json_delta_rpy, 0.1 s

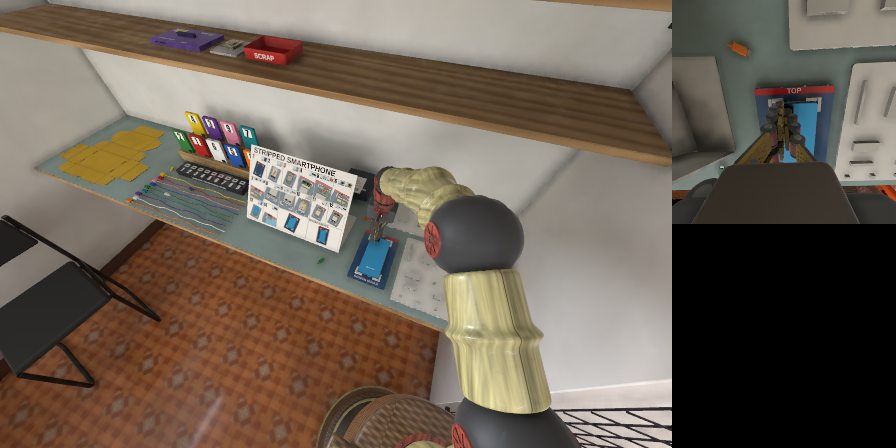R 577 379 848, 0 1 -100, 15 -99 -1, 0. Camera 42 235 1613, 52 31 -79, 52 -86 0

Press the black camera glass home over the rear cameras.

{"arm": {"position": {"x": -0.4, "y": -0.2, "z": -3.3}}}
